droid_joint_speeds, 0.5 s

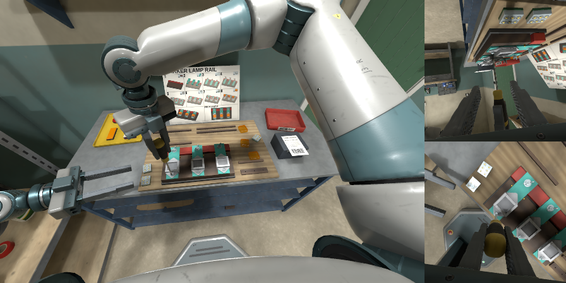R joints 112 2 -94 109 110 -78 68, 416 122 217, -1 3 -100, 60 -80 -3, 29. L joints -31 57 24 138 -61 49 -57, 374 239 156, 33 -91 -26, 94 34 0, 54. Torso joints 633. Base. Camera 131 -6 575, 65 -7 -75, -11 -99 0

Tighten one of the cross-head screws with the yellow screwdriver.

[-0.21, -0.02, 0.20, -0.05, -0.11, -0.29, -2.12, 0.84, 0.00, 0.00, 0.00, 0.00, 0.00, 0.00, 0.00, 0.58, 0.000, 0.000, 0.000, 0.000]
